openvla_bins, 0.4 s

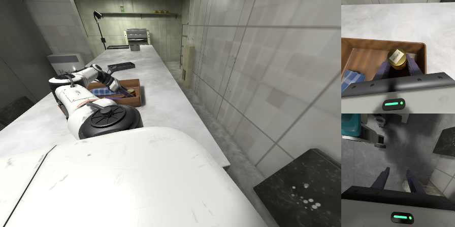R 323 413 -21, 0 79 61, 95 -19 25, 61. L -264 -121 802, 57 41 71, 46 55 -69, 52. Base. Head 72 38. Camera 443, 0 -79 -62

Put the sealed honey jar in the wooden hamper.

128 128 128 128 128 128 121 128 131 131 126 128 128 85 128 128 128 128 128
